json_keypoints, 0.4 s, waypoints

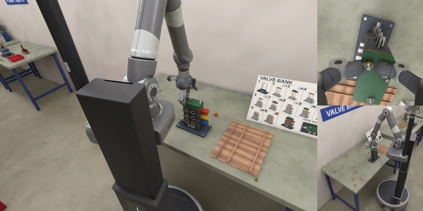R 422 -50 207, 0 -1 -100, 100 -3 0, 16, tips 0 -21 158, 30 119 162, 0 19 160, -30 124 157. Base. Camera -457 -360 860, 71 40 -59, 41 -90 -12
{"arm": {"points": [423.0, -49.6, 327.0, 404.4, -49.6, 207.1, 440.6, -50.7, 206.9], "thumb": [0.0, -21.0, 158.0], "index": [30.3, 119.5, 161.6], "middle": [0.0, 18.6, 159.7], "ring": [-30.3, 123.9, 157.5]}, "base": [0.0, 0.0, 0.000]}

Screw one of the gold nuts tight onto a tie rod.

{"arm": {"points": [422.6, -48.5, 327.7, 404.2, -53.5, 207.8, 440.2, -44.9, 207.6], "thumb": [0.0, -21.3, 157.8], "index": [30.3, 121.2, 159.6], "middle": [0.0, 18.7, 159.7], "ring": [-30.3, 124.3, 157.2]}}
